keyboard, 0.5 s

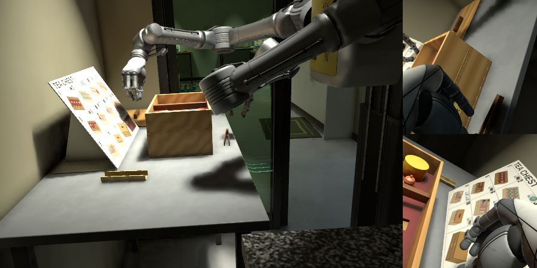R -253 219 1221, -3 100 -9, -33 -9 -94, 19, tips 16 33 134, 26 68 136, 7 68 135, -11 43 71. L 112 281 1134, -14 97 -21, 85 1 -53, 16, tips 15 -28 134, 16 -73 136, 6 -47 80, -11 -43 71. Base. Camera 372, -2 30 95, 100 5 0

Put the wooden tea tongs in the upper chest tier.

L> a30 f4 s11 q20 x1
